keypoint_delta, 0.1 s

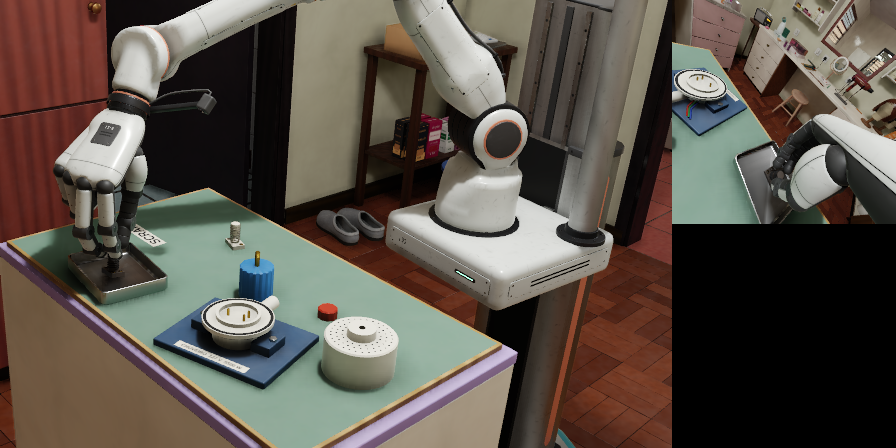R -288 600 1184, 0 100 0, -34 0 -94, 15, tips 21 48 176, 34 83 178, 8 85 178, -14 61 79, -32 60 72. Base. Camera 671, 3 42 91, 100 -8 0

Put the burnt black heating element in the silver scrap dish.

R514473512506500516496500487t500493500i500510500m500508500r500497509l500498504 B500500500
